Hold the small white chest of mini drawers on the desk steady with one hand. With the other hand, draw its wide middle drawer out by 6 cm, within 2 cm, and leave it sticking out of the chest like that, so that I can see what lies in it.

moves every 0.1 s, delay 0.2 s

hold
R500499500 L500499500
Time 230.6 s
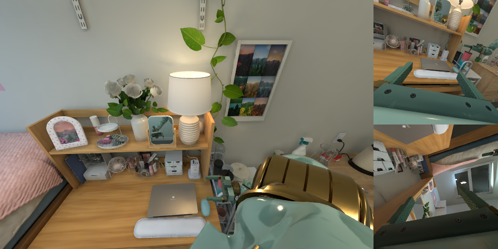C532 R526662351400507507492496400110e586590325 L435674261522507597597495478110e461625167

hold
Re502499502 Le501504497
Re504499503 Le502507494
Re505499504 Le502508493
Re505498505 Le502509492
Re505498506 Le502510491
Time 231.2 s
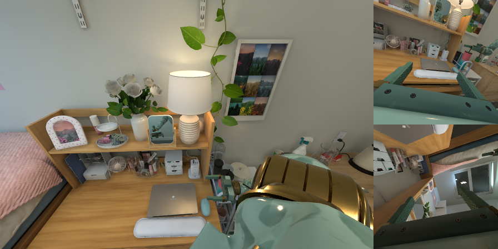C532 R526660351400507507492496400110e587588325 L435672261522508597597495478110e461625166

Re505498506 Le501512490
Re505498507 Le501512490
R500499499e504498507 Le501514490
Re504498508 L500499499e501515489
Re503498509 Le500516488
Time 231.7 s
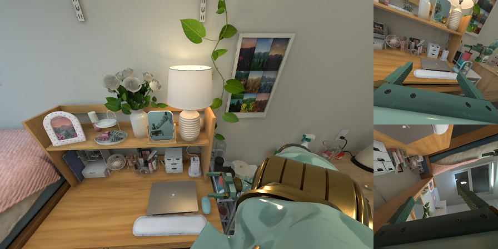C532 R526654351401507507492496400110e590581328 L435666261522508597597495478110e462624161

Re501498509 Le500517489
Re500498509 L500499500e499517489
R500498500e498498509 Le498517490
Re497498510 Le498516490
Re496498509 Le497515491
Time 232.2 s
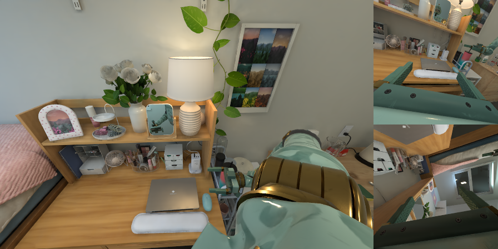C532 R527642350401507508492496400110e592568332 L436654260522508597597495478110e463620154

Re495499508 Le497515491
Re494499508 Le496515491
R500500499e493500509 Le496516492
Re492499509 Le495516492
Re490500508 Le495516492
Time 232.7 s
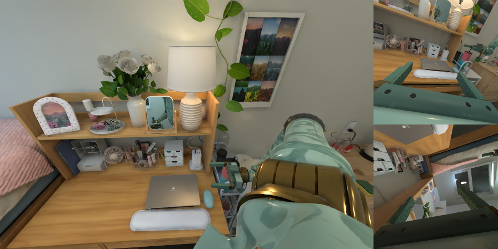C532 R528631349401507507492496400110e591555336 L437643259522508597597495478110e462618148

R499500500e490500508 L500500499e494516492
Re489500508 Le494516492
Re489500507 Le494515493
Re491500505 Le494513495
Re493501503 Le496510497
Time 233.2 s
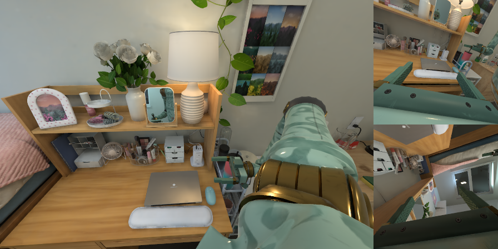C532 R530619348401507508492496400110e587543338 L438632258522508597597495478110e461614142

Re494501503 Le497508497
hold
Re497502501 L500501500e498505499
R500501500 Le498504499
hold
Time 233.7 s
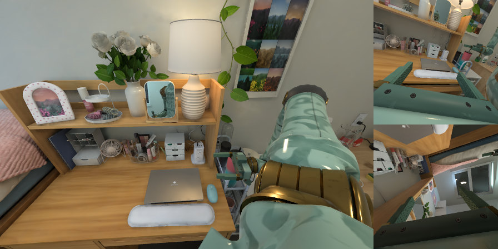C532 R531612347401507508492496400110e584536339 L440625257522508597597495478110e460612139

hold
L501500500
hold
hold
R500498500497502503495
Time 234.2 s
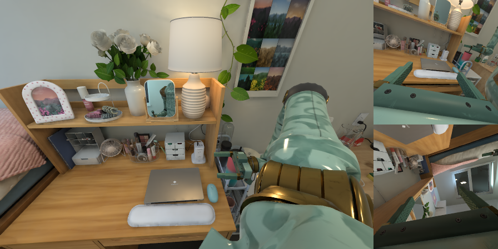C532 R531611347401507507492496400110e584535339 L440623256522508597597495478110e460612139

R501496501495505506491
R501494502493508509500
R500494504491510511496
R499495506489511512500
R499497506489511511495
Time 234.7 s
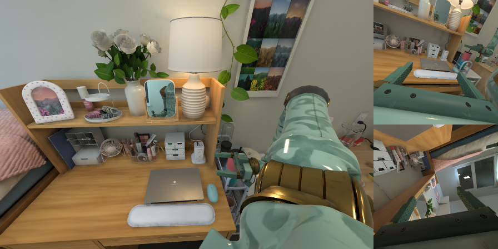C532 R532610347401500514486489402101e586537339 L440623256522508597597495478110e460612139

R497498507490511511500
R496499509490511511496
R495500510490511512500
R494502511490511512495
R492503512490511512500
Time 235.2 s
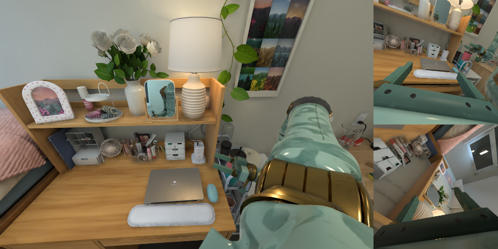C532 R530608351407485535472466410088e589544337 L440623256522508597597495478110e460612139

R491505513489511511496
R490506515489511511500
R489508516489511511496
R487509517490511511500
R486511517490511511495
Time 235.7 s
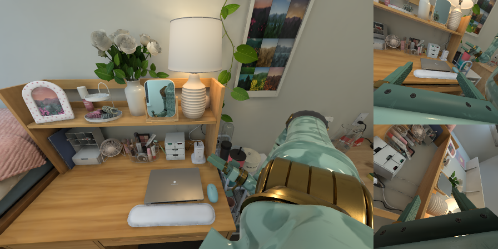C532 R526610358421475556465443426079e592555335 L440623256522508597597495478110e460612139

R484512519490511511500
R483514520489511511496
R481515522489511511500
R480517523489511511500
R479518523490511511500
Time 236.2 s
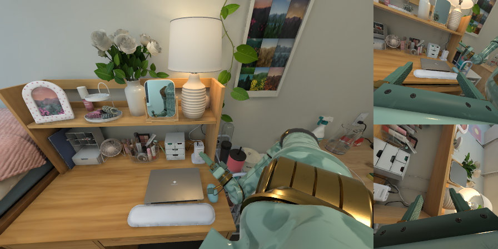C532 R518616367440473575466424445066e590570332 L440623256522508597597495478110e460612139

R477520525489511511500
R475521527489511511500
R473522528489511511497
R471524529489511511497
R469525529489511511500e457532497
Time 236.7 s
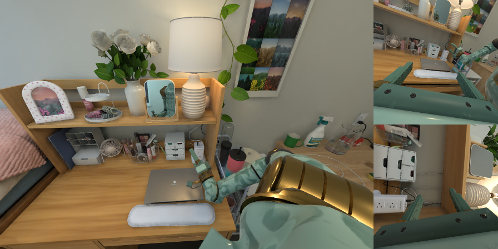C532 R506627380461479590475409468066e581590329 L440623256522508597597495478110e460612139

R467525530490511511500e452528498
R466524531490510511500e448524498
R469520529490509510500e450517498
R474515523491508508500e455510499
R481510516494506505500
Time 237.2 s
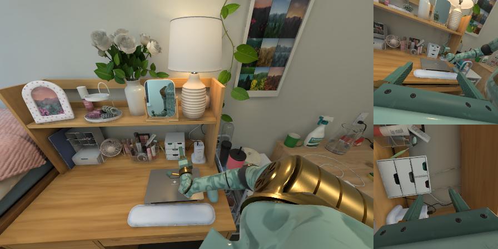C532 R490639396484490598491401489063e558606326 L440623256522508597597495478110e460612139

R487507511496504503500
R493503507498502502500
R497501503
R500500501499500500500
R500500500
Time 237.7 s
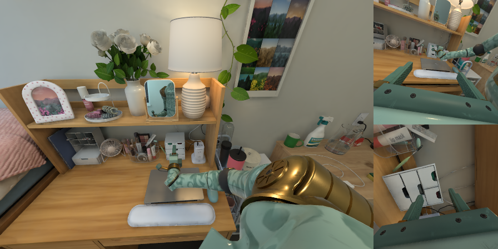C532 R480645404494499600500400499063e542609326 L440623256522508597597495478110e460612139

hold
hold
hold
R501506500
R501512503
R500509515
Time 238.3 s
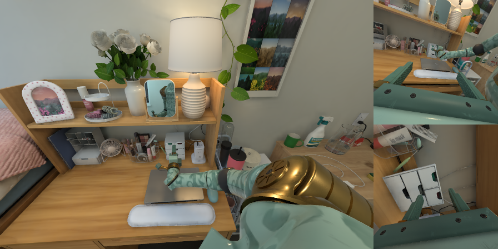C532 R480645404494500600500400500063e541609326 L440623256522508597597495478110e460612139

R499503528
R499499529
R499500522
R500500517
R500500515
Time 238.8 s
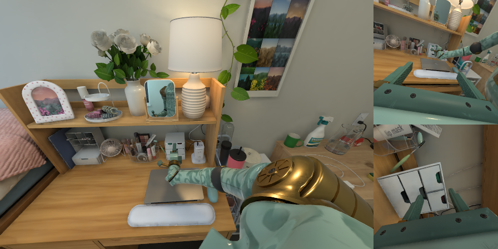C532 R479648413494499600500400499063e534608327 L440623256522508597597495478110e460612139

R499500513
R499500510
R500499506
R500500503
hold
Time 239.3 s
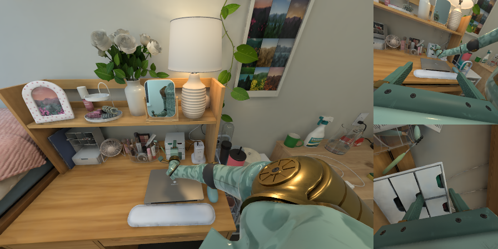C532 R479648421494499600500400499063e526605329 L440623256522508597597495478110e460612139

hold
hold
hold
hold
R500500500500500500460
R500500500500500500460
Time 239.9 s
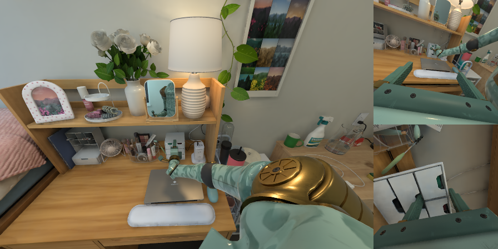C532 R479648422494500600500400500063e525605329 L440623256522508597597495478110e460612139

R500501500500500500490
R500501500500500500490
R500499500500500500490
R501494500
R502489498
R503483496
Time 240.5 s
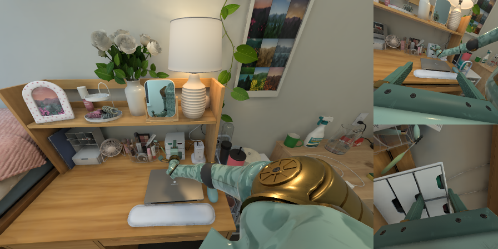C532 R479648422494499600500400499057e525604329 L440623256522508597597495478110e460612139

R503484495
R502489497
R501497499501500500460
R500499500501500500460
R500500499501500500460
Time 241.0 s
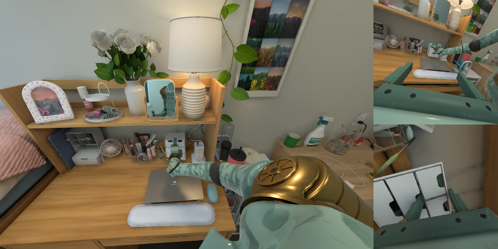C532 R480643421494500600500400500062e533604331 L440623256522508597597495478110e460612139

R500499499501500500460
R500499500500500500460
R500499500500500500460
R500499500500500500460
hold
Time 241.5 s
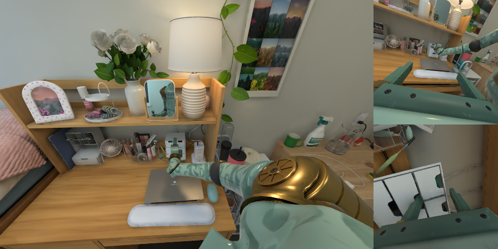C532 R480643421494500600500400500067e533605330 L440623256522508597597495478110e460612139

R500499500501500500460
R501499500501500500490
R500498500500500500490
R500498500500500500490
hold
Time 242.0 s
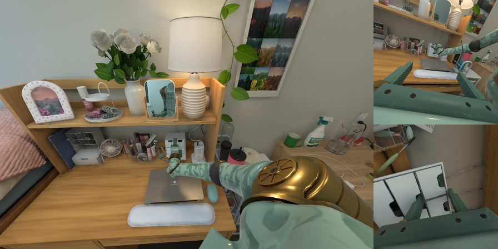C532 R480643421494500600500400500059e533605330 L440623256522508597597495478110e460612139

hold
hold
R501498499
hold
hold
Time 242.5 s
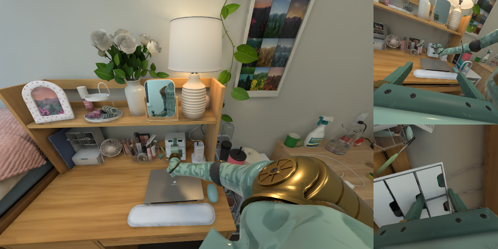C532 R480643421494500600500400500059e533604330 L440623256522508597597495478110e460612139

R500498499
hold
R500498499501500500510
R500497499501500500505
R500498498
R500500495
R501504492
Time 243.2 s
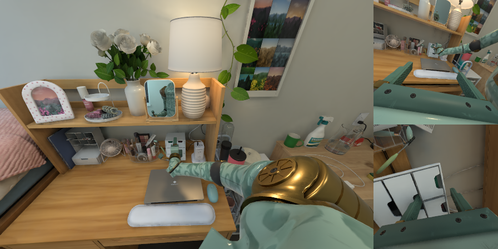C532 R480643421494500600500400500070e534604330 L440623256522508597597495478110e460612139

R501506491
R501507490
R501507491
R501506492
R500504494
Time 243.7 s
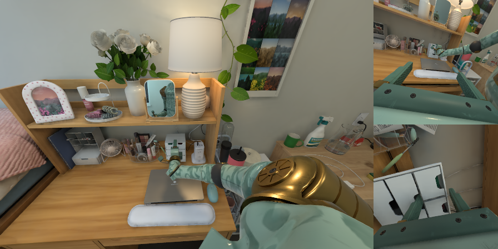C532 R480645417494500600500400500064e535606329 L440623256522508597597495478110e460612139

R500503496
R500501497
hold
hold
R500500500
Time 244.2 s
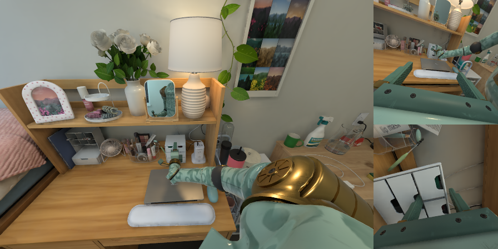C532 R480648414494500600500400500064e535608327 L440623256522508597597495478110e460612139

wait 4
R500501500
hold
hold
hold
R500500501500501500497
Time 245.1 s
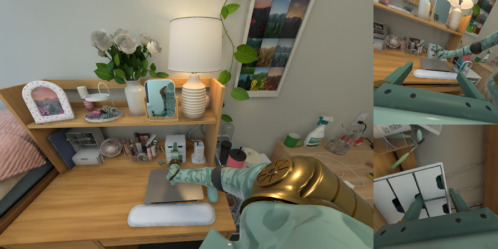C532 R480648414494500600500400500064e535608327 L440623256522508597597495478110e460612139

R500501503
R500501502500500500460
R501501501500500500460
R501501500500500500490
R501500500500500500490
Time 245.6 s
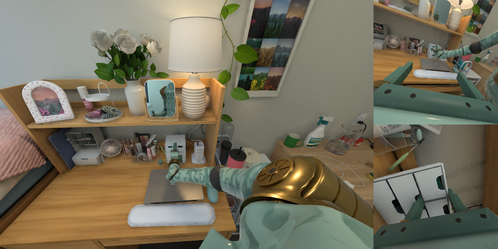C532 R480648415495500600500400500057e533608327 L440623256522508597597495478110e460612139

R501496500500500500490
R502492500
R503486497
R503483495e516496505
R502486496
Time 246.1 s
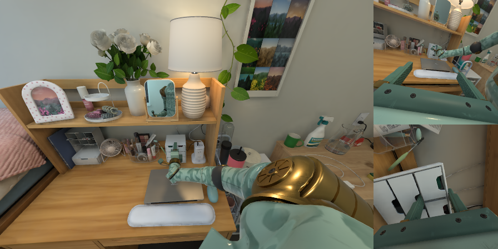C532 R481647414495501600499400501057e535607327 L440623256522508597597495478110e460612138

hold
hold
hold
R502494491
R503491483502500500500
